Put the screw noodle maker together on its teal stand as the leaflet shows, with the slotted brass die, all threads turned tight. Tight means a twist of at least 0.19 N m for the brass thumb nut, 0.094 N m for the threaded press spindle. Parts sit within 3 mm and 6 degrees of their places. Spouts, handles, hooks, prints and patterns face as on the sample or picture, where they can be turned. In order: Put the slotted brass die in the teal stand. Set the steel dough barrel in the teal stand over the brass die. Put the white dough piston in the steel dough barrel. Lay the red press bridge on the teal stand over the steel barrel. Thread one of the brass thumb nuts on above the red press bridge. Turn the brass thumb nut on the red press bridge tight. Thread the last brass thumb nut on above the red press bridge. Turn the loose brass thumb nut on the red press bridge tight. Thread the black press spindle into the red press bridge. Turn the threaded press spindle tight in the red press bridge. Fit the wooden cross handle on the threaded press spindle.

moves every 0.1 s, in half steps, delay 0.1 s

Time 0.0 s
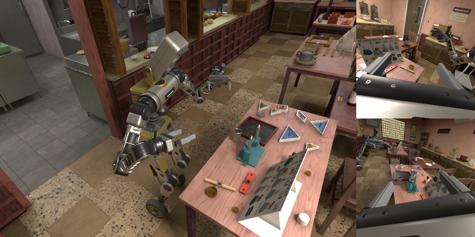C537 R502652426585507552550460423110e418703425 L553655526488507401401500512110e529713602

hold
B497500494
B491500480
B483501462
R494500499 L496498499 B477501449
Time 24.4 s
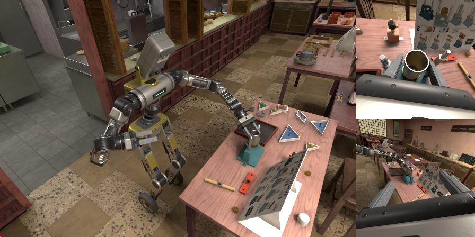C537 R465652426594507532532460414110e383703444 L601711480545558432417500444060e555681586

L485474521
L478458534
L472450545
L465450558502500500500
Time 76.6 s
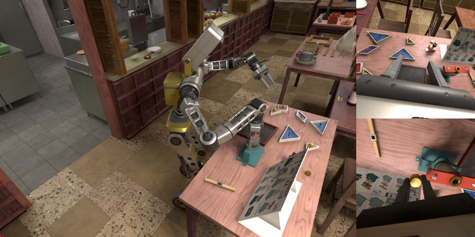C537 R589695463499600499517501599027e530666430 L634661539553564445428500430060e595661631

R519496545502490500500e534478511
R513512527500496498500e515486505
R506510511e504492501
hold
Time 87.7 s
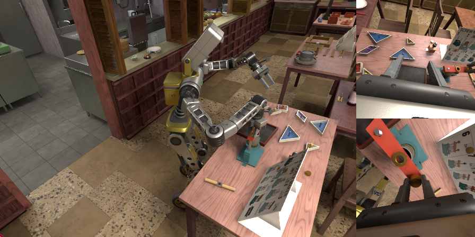C537 R592699470500600500533500405027e534661431 L634661539553564445428500430060e595661631

R496500499498612502500
R496500499500610502500
R496500499500610502500
R496500499500610502500
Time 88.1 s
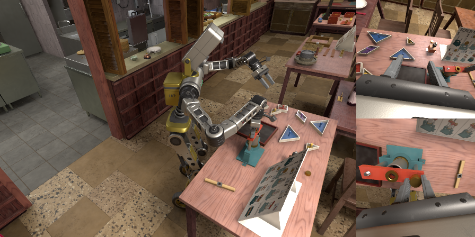C537 R592699470500600500451500413027e533661431 L634661539553564445428500430060e595661631

R496500499500610502500
R498500502500610502500
R498500502500610502500
R498500502500610502500
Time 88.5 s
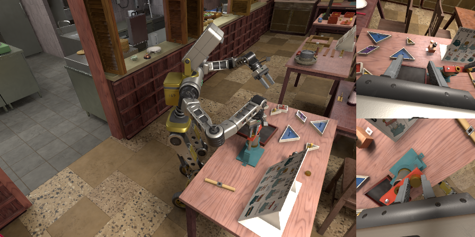C537 R592699469500600500403500477027e534662431 L634661538553564445428500430060e595661631

R498500502500610502500e502496500
R498500502500606502500
R498500502500586502500
R498500502500560502500
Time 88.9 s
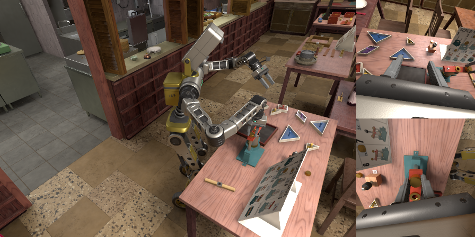C537 R592699469500600499413500550027e534661431 L634661539553564445428500430060e595661631

R500500500500530502500
R500500500500510502500
hold
hold
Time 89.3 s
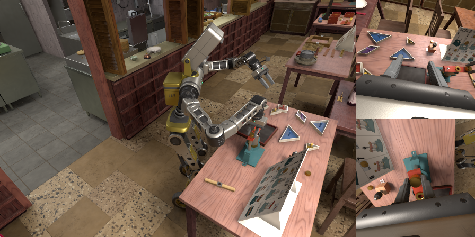C537 R592699469500600499421500562027e534661431 L634661539553564445428500430060e595661631

R500500500500500500510
R500500500500500500509
hold
hold
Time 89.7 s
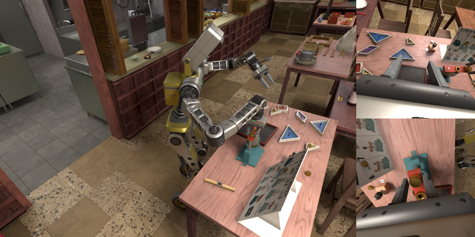C537 R592699469500600499421500562036e534661431 L634661539553564445428500430060e595661631

R500500500500494502500
R500500500502474502500
R500500500502448500500
R500500500500420500500
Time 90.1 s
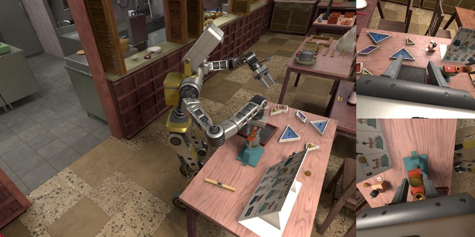C537 R592699469499600500407499537036e534661431 L634661539553564445428500430060e595661631

R500500500500400500500
R500500502500392500500
R500500500502390500500
R500500500502390500500
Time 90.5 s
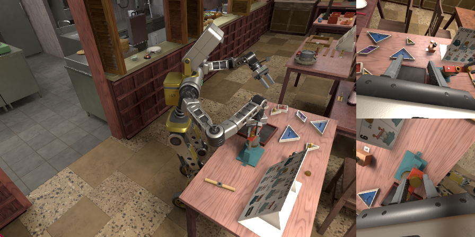C537 R592699470499600500405499468036e534662431 L634661539553564445428500430060e595661631

R500500500500390500500e497490497
R500500500500390500500
R500500500500390500500
R500500500502390500500
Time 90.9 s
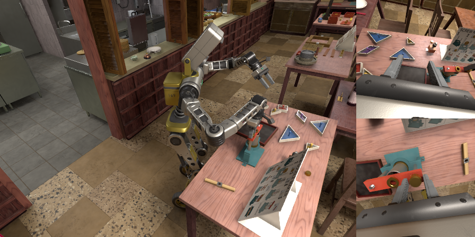C537 R592699470499600499460499409036e534661431 L634661539553564445428500430060e595661631

R500500500502390500500
R498500500500390500500
R500500500500388500500
R500500500500388500500
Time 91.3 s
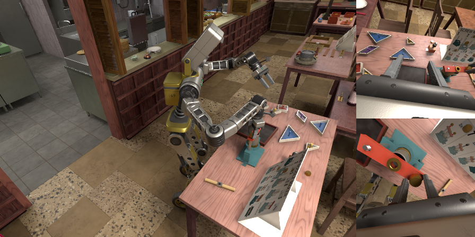C537 R591699470499600499541500409036e534661431 L634661539553564445428500430060e595661631

R500500500502390500500
R500500500502390500500
R500500500500390500500
R500500500500390500500
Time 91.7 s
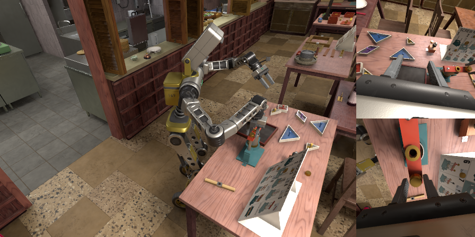C537 R592699470499600500595500469036e534661431 L634661539553564445428500430060e595661631

R500500500500390500500
R500500500502390500500e500496500
R500500500502390502500
R500500498500390500500
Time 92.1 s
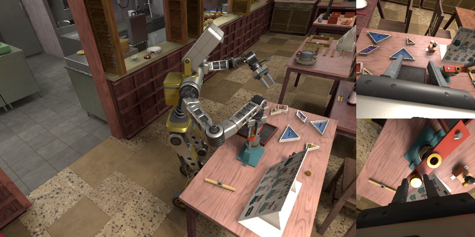C537 R591699470499600500587501549036e534661431 L634661539553564445428500430060e595661631

R500500500500390500500
R500500500500390500500
R500500500502392500500
R500500500500414500500
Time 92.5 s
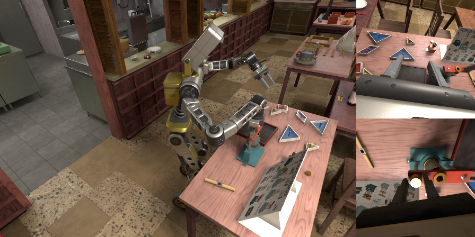C537 R592699470499600500523500597036e534661431 L634661539553564445428500430060e595661631

R500500500500442500500
R500500500500470500500
R500500500500490500500
hold
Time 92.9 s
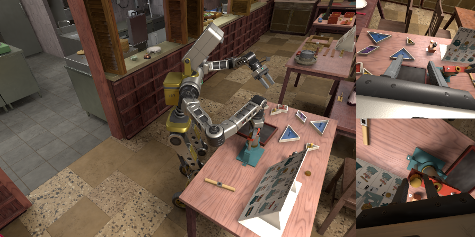C537 R592699469500600500496500600036e534661431 L634661539553564445428500430060e595661631

R500500500500500500464
hold
hold
hold
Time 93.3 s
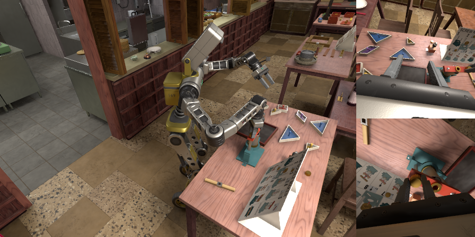C537 R592699470500600500495500600027e534661431 L634661539553564445428500430060e595661631

R500500500500506500500
R500500500500526500500e502490500
R500500500500552500500
R500500500500580500500
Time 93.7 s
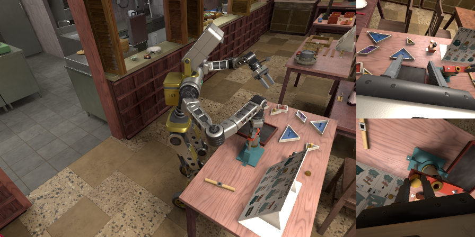C537 R592699470500600500516500599027e534660430 L634661539553564445428500430060e595661631

R500500500500600500500
R500500498500608500500
R500500498498610500500
R500500498498610500500
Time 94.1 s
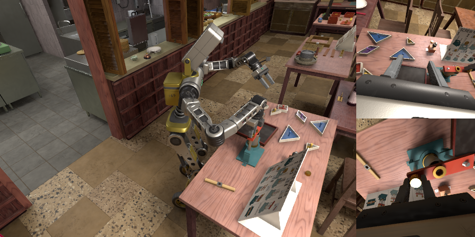C537 R592699470499600500581500559027e534661431 L634661539553564445428500430060e595661631

R498500498498610500500
R498500498498612500500
R498500498498612500500
R498500498498610502500
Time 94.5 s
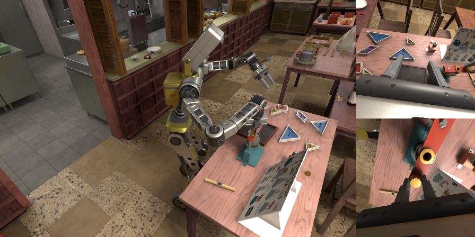C537 R592699470500600500598500480027e534661431 L634661539553564445428500430060e595661631

R498500498498610502500e502494500
R498500498498610502500
R497500497498610502500
R497500497498612502500
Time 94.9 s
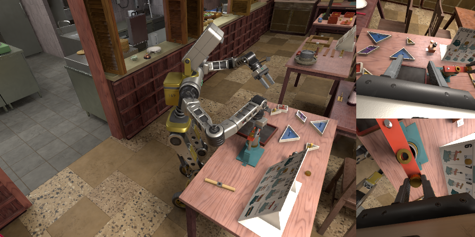C537 R592699470500600500551500414027e534661431 L634661539553564445428500430060e595661631

R496500499498612502500
R496500499498610502500
R496500499498610502500
R496500499498610502500
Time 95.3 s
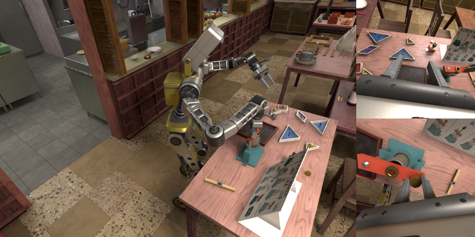C537 R592699470500600500470500404027e534661431 L634661539553564445428500430060e595661631

R496500499500610502500
R496500499500610502500e500496500
R496500501500610502500
R498500502500610502500
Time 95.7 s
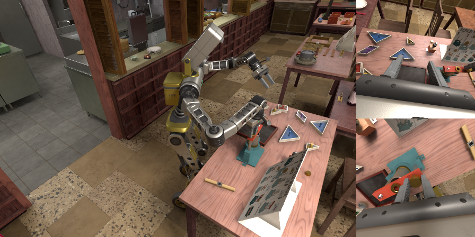C537 R592699469500600500409500457027e533661431 L634661539553564445428500430060e595661631

R498500502500610502500
R498500502500610502500
R498500502500606502500
R498500502500586502500
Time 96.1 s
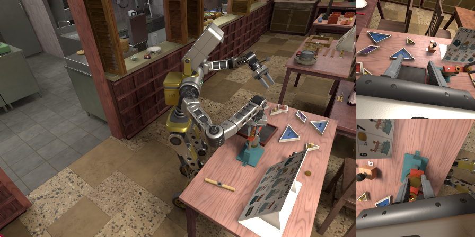C537 R592699469500600500407500537027e534662431 L634661539553564445428500430060e595661631

R498500502500560502500
R500500502500532502500
hold
hold
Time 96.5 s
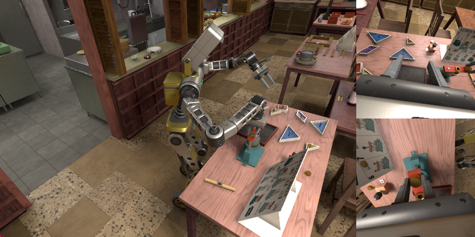C537 R592699469500600500421500562027e534662431 L634661539553564445428500430060e595661631

R500500500500498502510
R500500500500498502508
hold
R500500500500500500500
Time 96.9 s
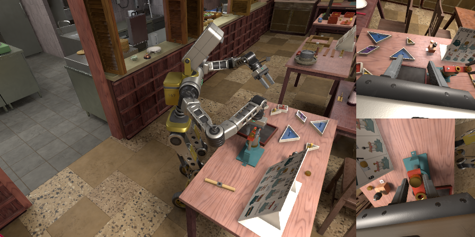C537 R592699470499600499421500561035e534662431 L634661539553564445428500430060e595661631

R500500500500496500500
R500500500500474500500
R500500500502448500500e497492497
R500500500502422500500
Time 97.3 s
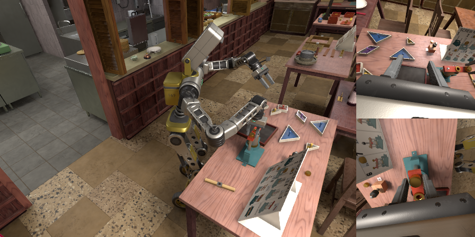C537 R592699470499600500407499538035e534661431 L634661539553564445428500430060e595661631

R500498500500402500500
R500500500500392500500
R500500500500388500500
R498500500500388500500
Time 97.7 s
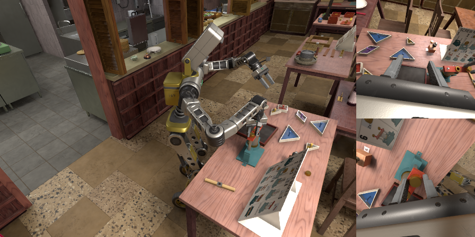C537 R592699470499600500405499468035e534661431 L634661539553564445428500430060e595661631

R498500500500390500500
R500500500502390500500
R500500500502390500500
R500500500500390500500
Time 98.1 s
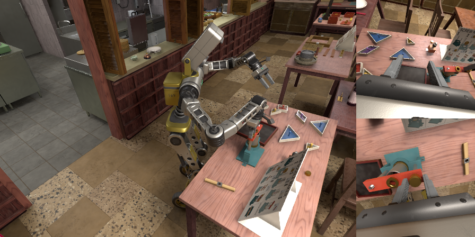C537 R592699470499600500460500409035e534662431 L634661539553564445428500430060e595661631

R500500500500390500500
R500500500500390500500e502492500
R500500500500390500500
R500500500500388500500
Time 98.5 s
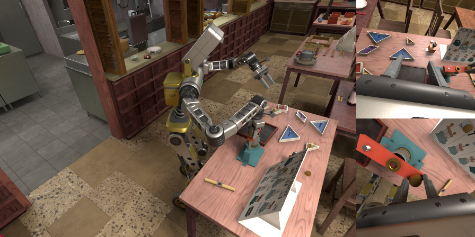C537 R592699469500600499540500408035e534661431 L634661539553564445428500430060e595661631

R500500500502388500500
R500500500502390502500
R500500500500390500500
R500500500500390500500
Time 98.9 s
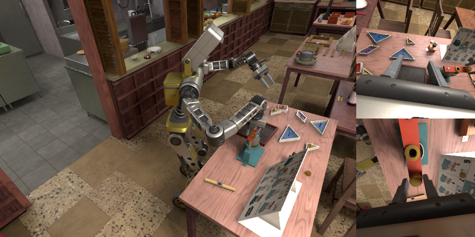C537 R592699470499600500595501469035e534661431 L634661539553564445428500430060e595661631

R500500500500390500500
R500500500502390500500
R500500500502390500500e500494500
R500500500500390500500
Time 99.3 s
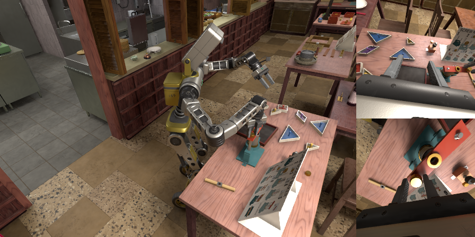C537 R591699470499600500587501549035e534661431 L634661539553564445428500430060e595661631

R500500500500388500500
R500500500500388500500
R500500500500394500500
R500500500500416500500
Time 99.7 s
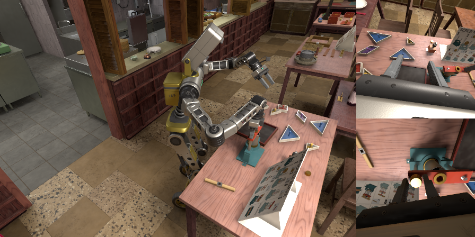C537 R591699470500600500523500597035e534661431 L634661539553564445428500430060e595661631

R500500500500442502500
R500500500500468502500
hold
hold
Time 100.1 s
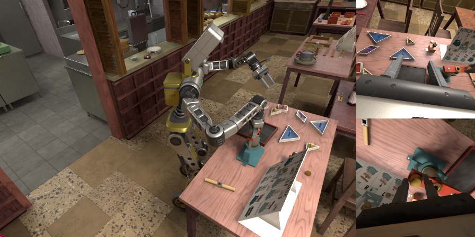C537 R591699470499600499495501600035e534661431 L634661539553564445428500430060e595661631

R500500500500502500465
hold
hold
hold
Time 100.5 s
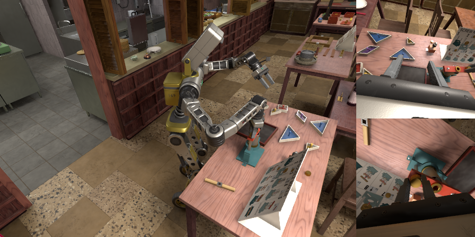C537 R591699470499600499496501600027e534661431 L634661539553564445428500430060e595661631

R500500500500504500500
R500500500500526500500
R500500500500552498500
R500500500500578498500
R500500498500600500500e500496500
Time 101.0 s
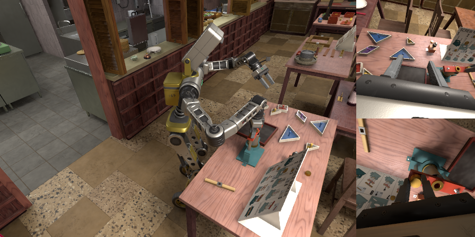C537 R591699470499600500523501597027e534661431 L634661539553564445428500430060e595661631

R500500498498608500500
R500500498498610500500
R500500498498612500500
R500500498498612500500
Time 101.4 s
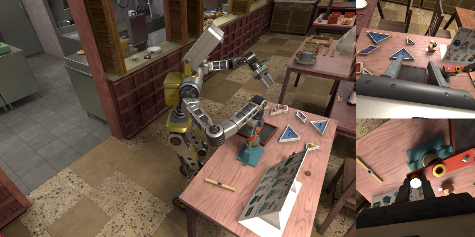C537 R592699470499600500586501550027e534661431 L634661539553564445428500430060e595661631

R498500498498610500500
R498500498498610500500
R498500498498610502500e497494497
R498500498498610502500
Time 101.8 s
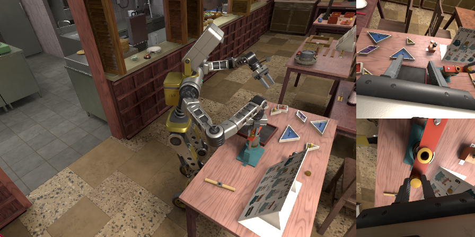C537 R592699470499600501595501470027e534661431 L634661539553564445428500430060e595661631

R497500497498612502500
R497500497498612502500
R497500497498610502500
R497500497498610502500
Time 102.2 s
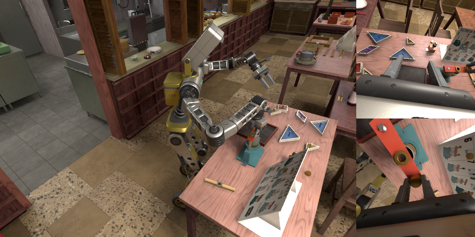C537 R592699470500600501542501409027e533661431 L634661539553564445428500430060e595661631

R496500499497610503500
R496500499497610503500
R496500499498610502500
R496500499498610502500
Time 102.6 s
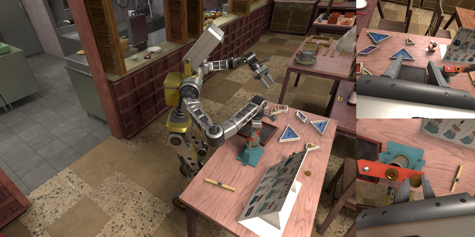C537 R592699470500600500461500408027e533662431 L634661539553564445428500430060e595661631

R496500501498610502500e502494500
R496500501500612502500
R496500501500612502500
R498500502500610502500
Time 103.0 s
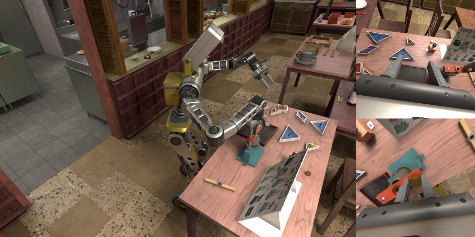C537 R592699469500600500405500468027e533661430 L634661539553564445428500430060e595661631

R498500502500610502500
R498500502500606502500
R498500502500584502500
R500500502500558502500
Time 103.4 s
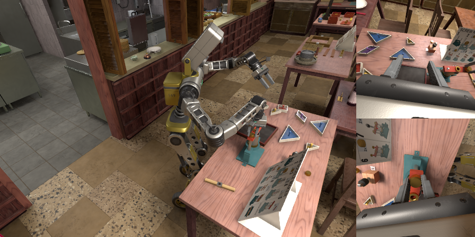C537 R592700469500600499410500545027e533662431 L634661539553564445428500430060e595661631

R500500502500532502500
hold
hold
R500500502502498502510
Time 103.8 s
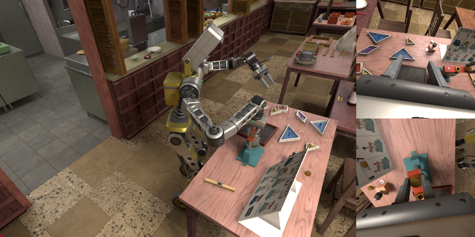C537 R592700469500600499421500562027e534662431 L634661539553564445428500430060e595661631

R500500502502498502508
R500500500500496502500
R500500498500474500500
R500500498500448500500
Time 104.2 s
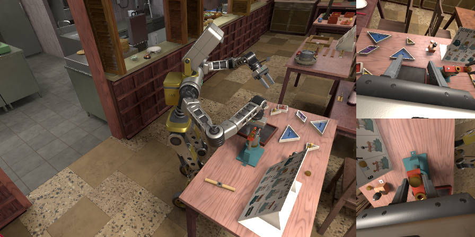C537 R591700470499600500419499558035e534662431 L634661539553564445428500430060e595661631

R500500500500420500500
R500500500500400500500e497494497
R500500500500392500500
R500498500502390500500
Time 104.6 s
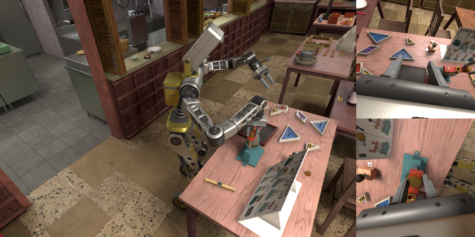C537 R592700469499600499401499489035e534661431 L634661539553564445428500430060e595661631

R500500500502390500500
R500500500500390500500
R500500500500390500500
R500500500500388500500
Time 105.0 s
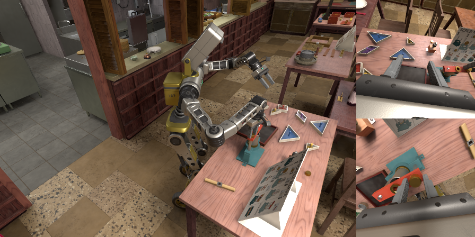C537 R592699470499600500433499425035e534662431 L634661539553564445428500430060e595661631

R500502500500388500500
R500500500500390500500
R500500500502390500500e500494500
R500500500502390500500
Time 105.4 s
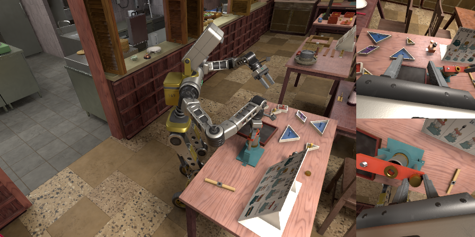C537 R592700470499600500511500401035e534661431 L634661539553564445428500430060e595661631

R500500500500390500500
R500500500500390500500
R500500500500390500500
R500500500500390500500
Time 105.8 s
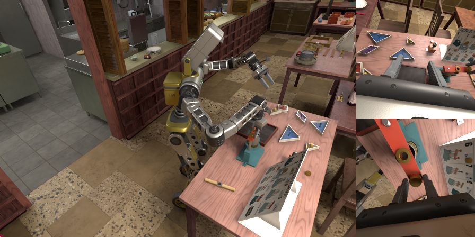C537 R592700470499600500581500441035e534661431 L634661539553564445428500430060e595661631

R500500500500390500500
R500500500502390502500
R500500500502388502500
R500500500500388500500
